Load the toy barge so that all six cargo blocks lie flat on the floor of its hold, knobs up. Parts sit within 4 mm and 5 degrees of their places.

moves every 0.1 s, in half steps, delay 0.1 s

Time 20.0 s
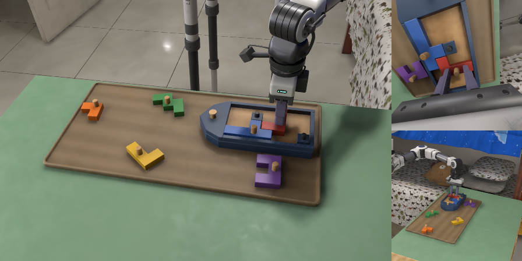C544 R538656415500600500527500596030e592598488

R499484497
R497470491
R494460479
R490456454
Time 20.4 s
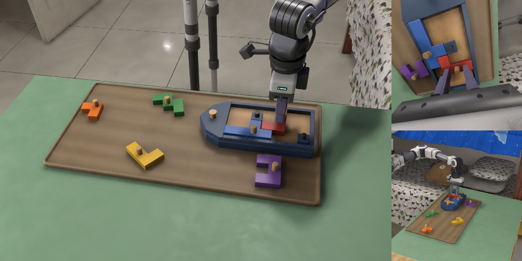C544 R537652414500600500526500596030e590595486

R485464432
R478480408
R477500399
R478520404
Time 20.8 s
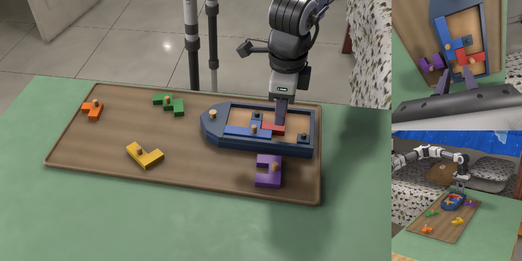C544 R534646399500600500526500596030e581594473

R483534418
R489540444
R494538466
R496528486
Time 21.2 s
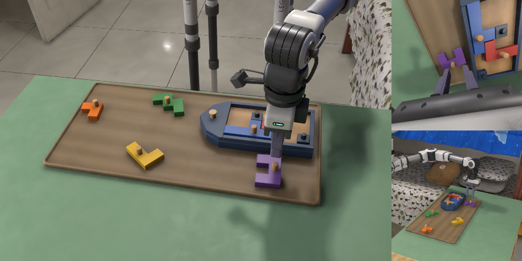C544 R531652385500600501527499596030e572598464

R499516496
R500506500
hold
hold
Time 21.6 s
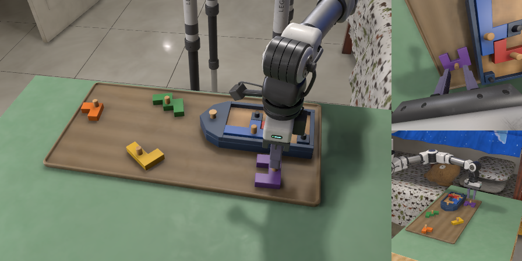C544 R531655384500600500527500596030e572599464

R500502500
R500508500
R500518500
R500524500
R501528498
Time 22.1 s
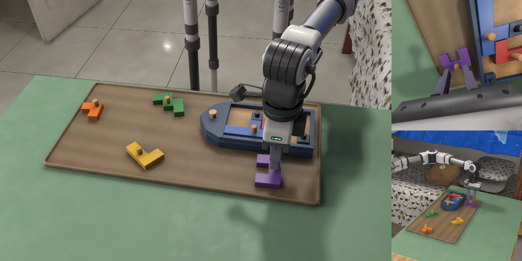C544 R531657384500600500527500596030e573600464

R501522498
R500516500500500500476
R500508500
R500506500
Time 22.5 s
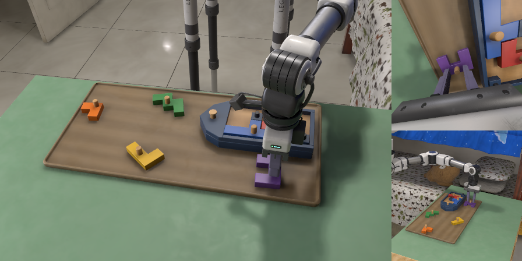C544 R531661384500600500527500596030e573602464

hold
hold
hold
R500494500
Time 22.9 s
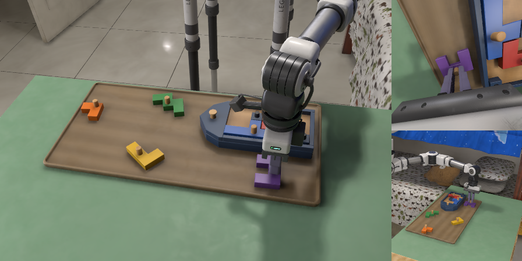C544 R531662384500600500527500596012e573602464

R500486500
R500466500
R499450502
R499438504499498502500
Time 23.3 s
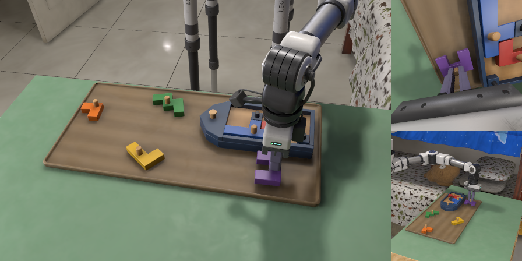C544 R531656384500600500527500596012e572599464

R499436508499492502500
R499440521500476500500
R497452535500462500500
R495470551502444501500e528484530
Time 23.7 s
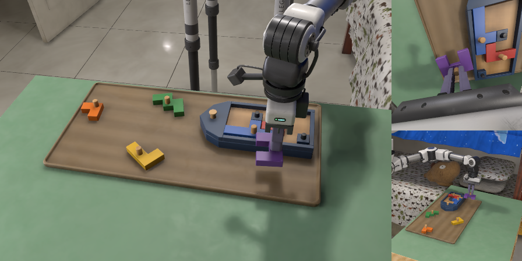C544 R531644388500600499512501599012e574593467

R493488563502432501500
R493498571502424501500
R492498573500422500500
R492498573499420502500
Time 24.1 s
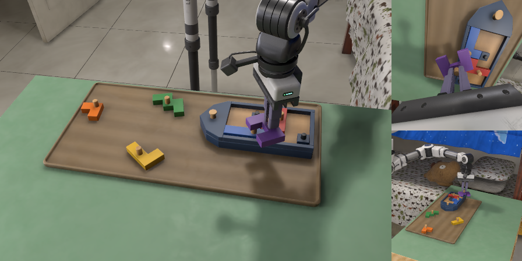C544 R529643401500600500463500593012e581590475

R492500573501420503500
R492502573501420503500
R493506571502422501500
R493514565500430500500
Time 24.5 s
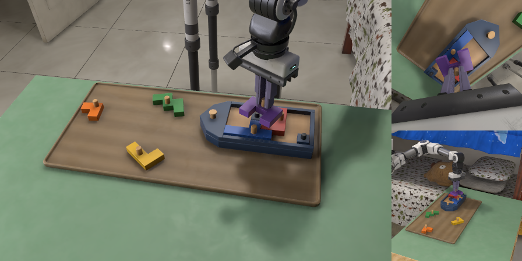C544 R528643416500600500420500560012e587586485

R496522556502440501500
R497530539502458501500
R499532521500474500500
R497524508
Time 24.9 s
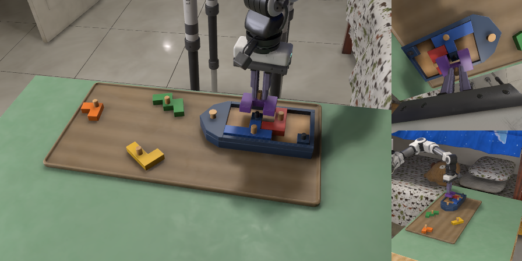C544 R527648424500600500405500532012e589584490

R499516502
hold
hold
hold
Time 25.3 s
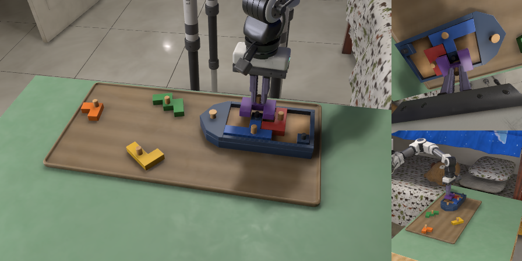C544 R527650425500600500405500531012e589585490

R500500500
R500502500
R499506502
R500508500500498500500
R500510500
R500510500
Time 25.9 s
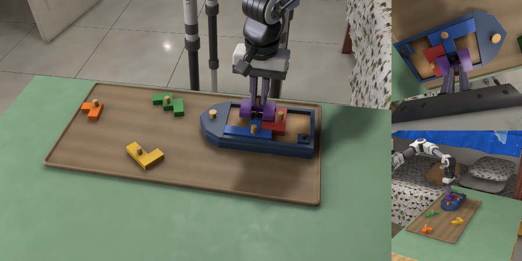C544 R527652425500600500405500530012e590586489

R500512500
R500512500
R500512500
R500510500
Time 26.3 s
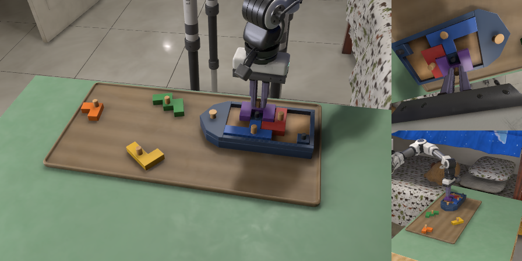C544 R527654425500600500405500530012e590587489

R500510500
R500508500
hold
hold
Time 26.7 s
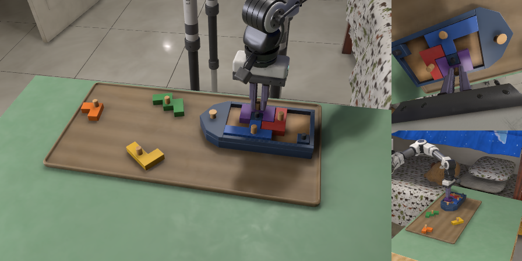C544 R527655425500600500405500530012e590587489

R500502500500500500519
hold
hold
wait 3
R500498500
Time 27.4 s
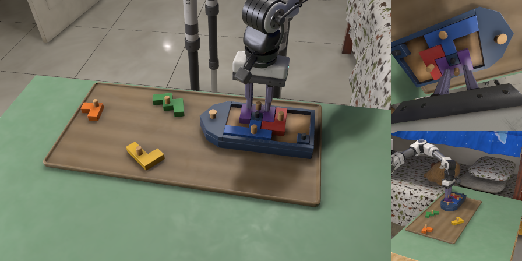C544 R527656425500600500405500530031e590588489

R500492500
R498484499
R491470497
R478460490
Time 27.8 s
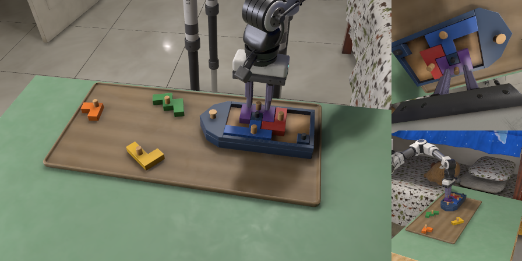C544 R526654425500600500405500530031e589586489

R451456481
R427462471
R403476463
R391490459
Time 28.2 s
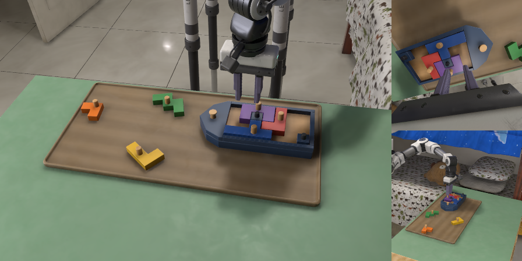C544 R516646420500600500405500530031e581582479

R386498457
R384498455499500502500
R384498455
R384500457
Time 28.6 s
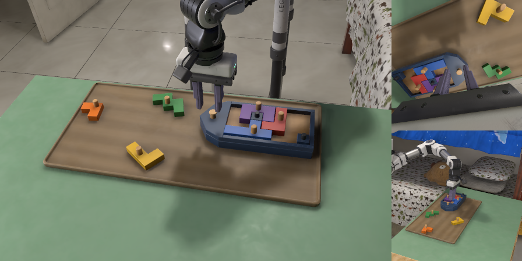C544 R493645411500600500405500530031e564582462

R384506457
R388512456
R400524460
R418532468
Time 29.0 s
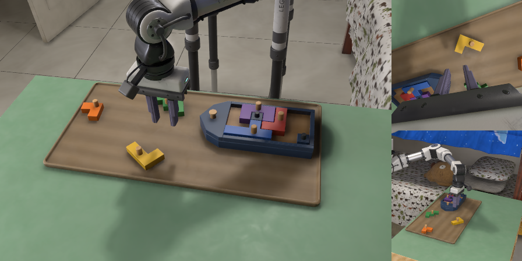C544 R470646403500600500405500530031e544585451

R444538479
R468536487
R487528494
R497516497
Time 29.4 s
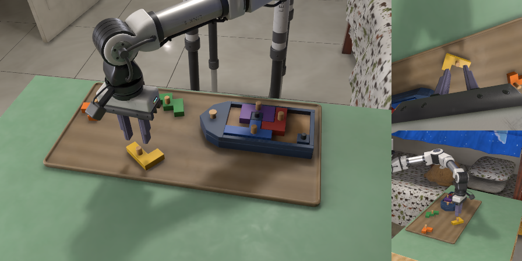C544 R460654399500600500405500530031e536589447

hold
hold
hold
R500508500
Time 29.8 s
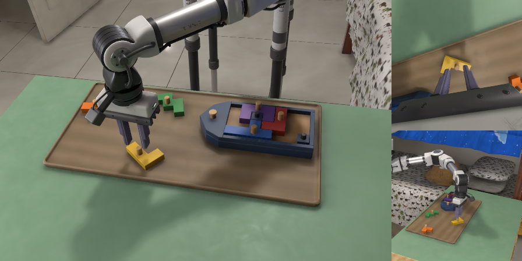C544 R460655398500600500405500530031e536589447

R499518502
R499526502
R500526500
R500522500
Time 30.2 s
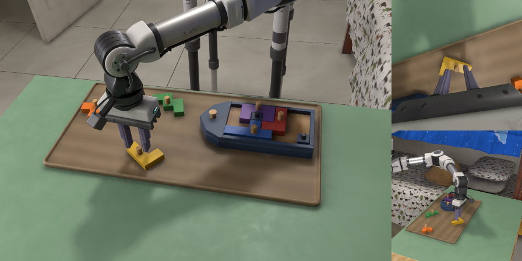C544 R460659399500600500405500530031e536591447

R500516500500500500476
R500510500
hold
R500502500
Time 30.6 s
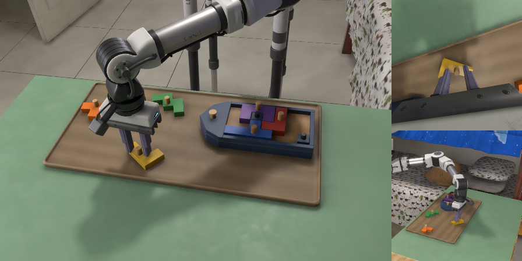C544 R460661399500600500405500530016e536592446

hold
hold
R509494503500504500500
R520486509500510500500
R545468517500522500500
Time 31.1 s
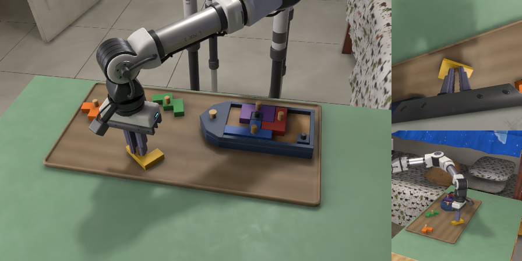C544 R461661399500600500405500532011e538592447

R566452529500532500500
R589440536501544498500
R602438543501550498500
R609446545501554498500
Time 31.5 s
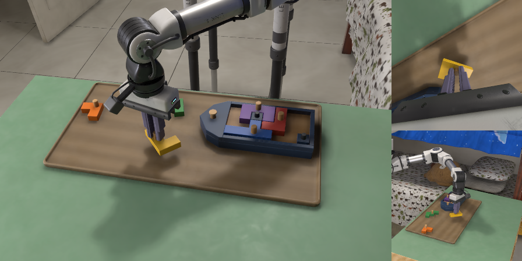C544 R475651405500600499416500554011e554586455

R611458546503554499500
R611476546503556499500e594506565
R607492545503554499500
R598508541501548498500
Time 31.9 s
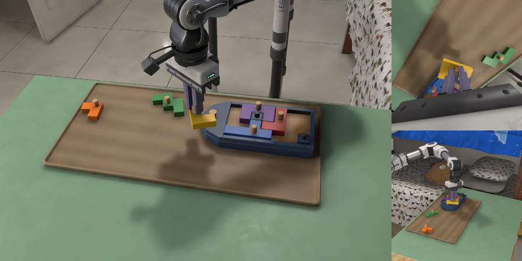C544 R497644414500600500442500581011e573586468

R583518534500540500500
R557526524500528500500
R533528513502518501500
R513522506501508498500
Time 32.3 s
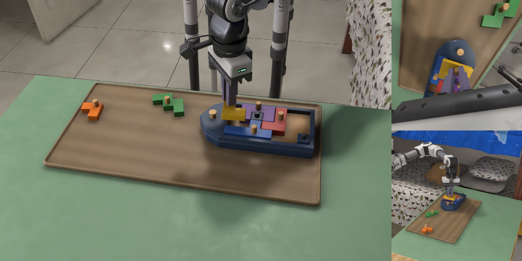C544 R511647421499600500464500593011e583590477

R504514501
R500506500
hold
hold
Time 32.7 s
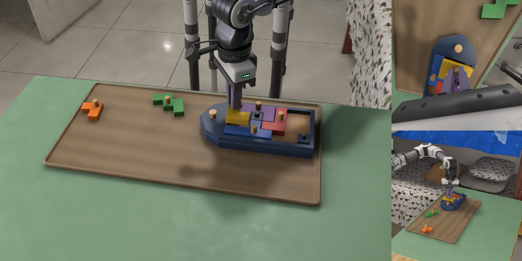C544 R512650421500600500466500594011e583590477

R500500500
hold
R500502500
R499504502500502500500
R499506502
R502508501
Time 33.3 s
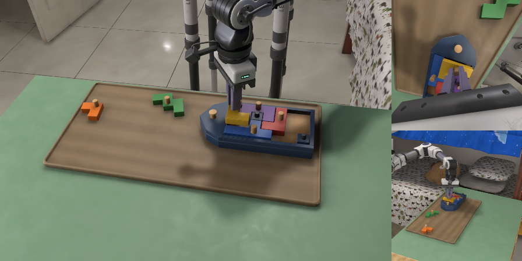C544 R512651421500600500467500594011e583591477

R502510501
R500512500
R500514500
R500512500
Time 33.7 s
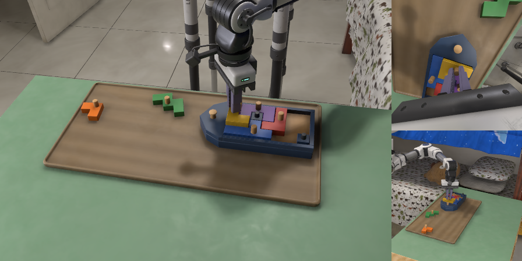C544 R512653421500600500467500594011e583592477

R500512500
R500510500
R500510500
hold
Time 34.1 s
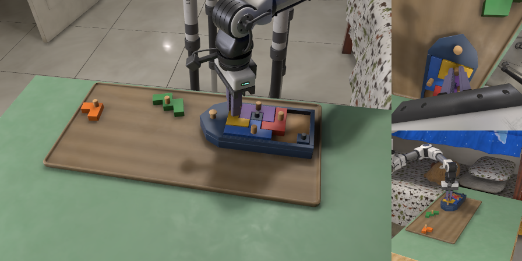C544 R512655421500600500467500594011e583593477

hold
R500500500
hold
hold
hold
R500500500500500500519
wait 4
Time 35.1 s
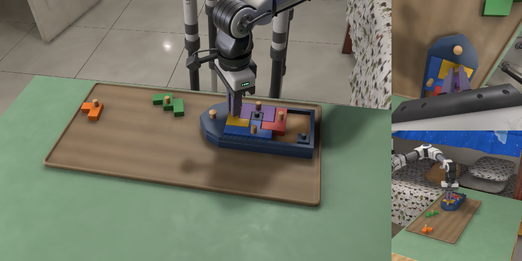C544 R512655421500600500467500594021e584593477

hold
hold
R500496500
R500492500
R498480499
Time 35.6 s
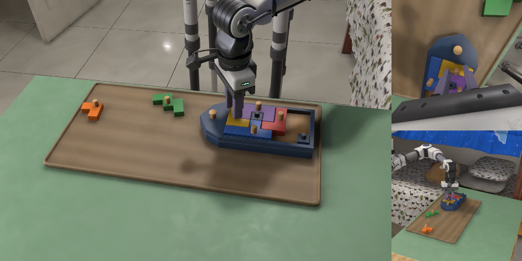C544 R512654421500600500467500594030e583592477

R494472500
R475472504
R452480511
R420488519
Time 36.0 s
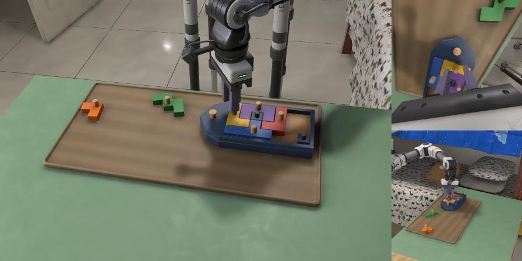C544 R508650422500600500467500594030e581590475

R394494526
R376498530
R368502529
R365502530
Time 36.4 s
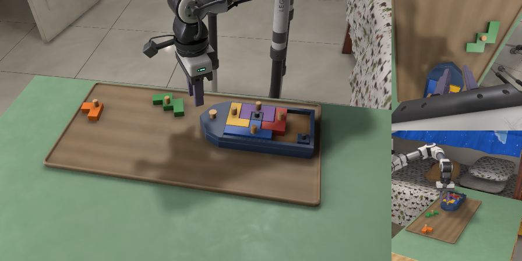C544 R485649427501600500467500594030e567587463

R365500530
R365498530
R365498530501500503500
R367500531
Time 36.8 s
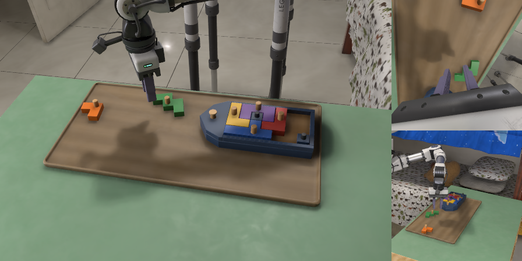C544 R458649433501600500467500594030e546585451

R369502532
R380508529
R397514524
R429520516
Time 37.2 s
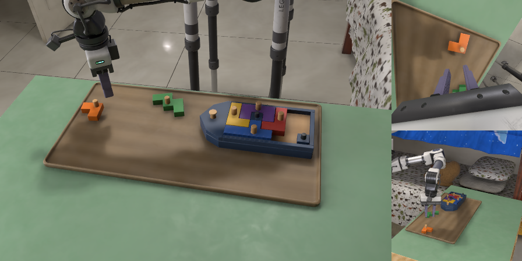C544 R434650439500600500467500594030e524585446

R457524509
R482522504
R494516500
hold
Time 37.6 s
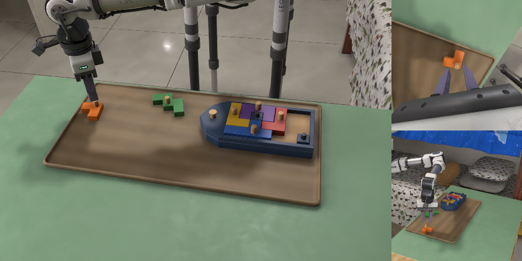C544 R428654440500600500467500594030e518588445

hold
hold
R502508501
R502518501
R502526501
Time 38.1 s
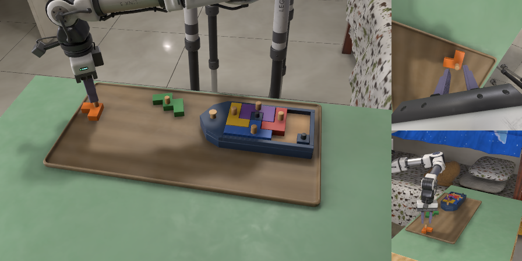C544 R428656440500600500467500594030e518588444

R500526500
R500522500
R500516500500500500476
R500510500
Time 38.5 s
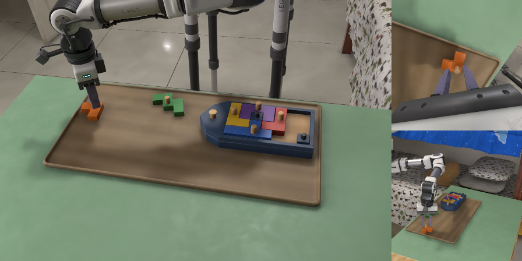C544 R428660440500600500467500594030e518590444

hold
R500502500
hold
hold
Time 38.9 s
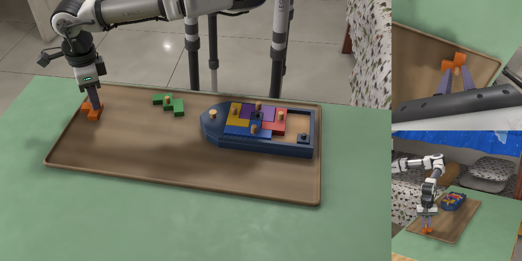C544 R428661440500600500467500594012e518591444

hold
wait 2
R509494499500496500500
R522486497500492500500
R549468491500482500500
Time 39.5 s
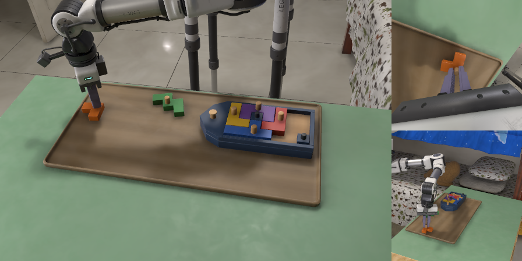C544 R430660440500600500464500593012e520590444

R574452487500474500500
R599440481500464500500
R615438480500460500500e606464536
R623446478501456498500e612474542
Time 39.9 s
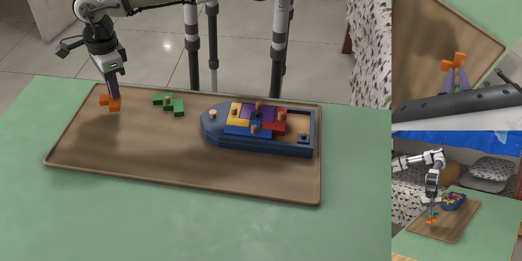C544 R448649437499600500444500583012e538583449

R623460478501456498500e608478549
R623478478503456499500e603488552
R623492478500456500500e602518549
R623498478500456500500e600528553
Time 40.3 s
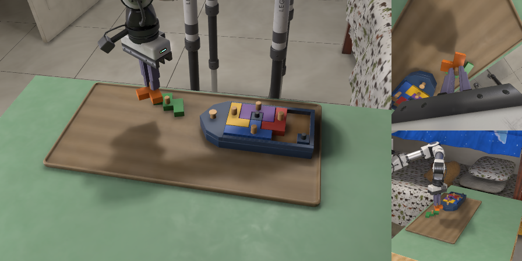C544 R473644433499600500422500562012e559581459

R623502478501456498500e590522558
R623500478501456498500e583502568
R623500480501456498500
R623500478500456500500
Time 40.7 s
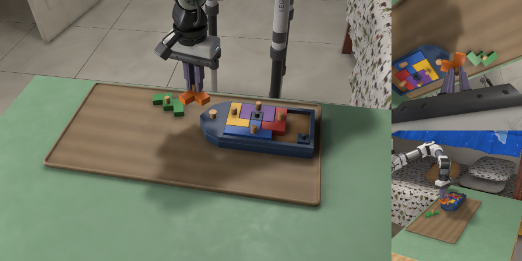C544 R497644428500600500407500536012e577584473

R623500478500456500500
R623500478500456500500
R623500480501456498500
R621500480501456498500
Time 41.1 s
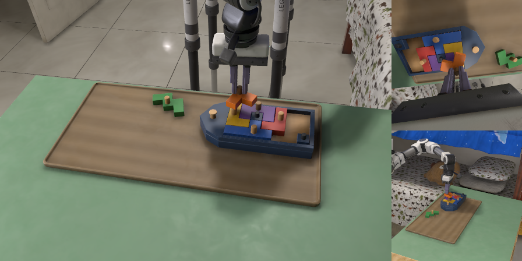C544 R522644424500600500400500505012e588584487

R616500480500458500500
R601500481500464500500
R579502484500472500500
R547510491501482498500
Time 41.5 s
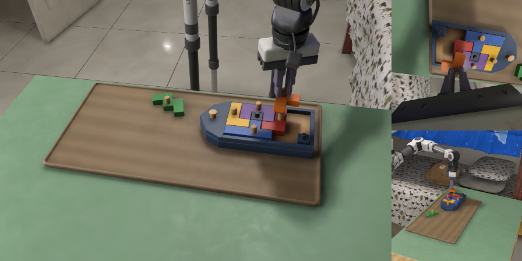C544 R542644421499600500402500480012e593584496

R525518496
R509524499498498499500
R503526499
R500522500
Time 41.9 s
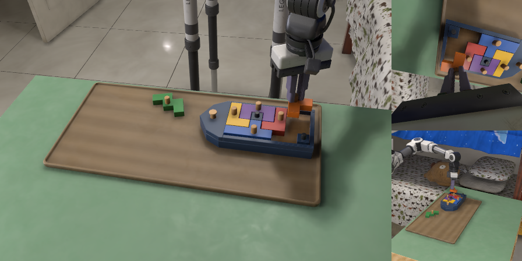C544 R546648420500600500403500476012e594586497

R498514499
R500506500
hold
hold
